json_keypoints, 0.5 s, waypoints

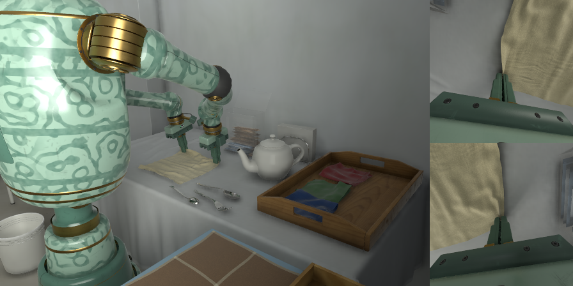R 556 -19 20, 17 7 -98, 99 0 17, 2. L 562 172 23, 17 -8 -98, -98 -1 -17, 2. Base. Camera -332 -884 495, 68 66 -31, 69 -72 -5
{"right": {"points": [535.9, -27.9, 138.2, 545.3, -18.9, 18.4, 566.9, -19.0, 22.1]}, "left": {"points": [540.9, 181.6, 140.6, 551.2, 172.1, 20.9, 572.6, 172.3, 24.7]}, "base": [0.0, 0.0, 0.000]}

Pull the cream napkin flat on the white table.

{"right": {"points": [535.6, -28.3, 137.5, 537.7, -19.3, 16.4, 574.1, -19.4, 22.7]}, "left": {"points": [541.2, 181.5, 140.3, 550.3, 172.1, 20.4, 574.3, 172.3, 24.6]}}
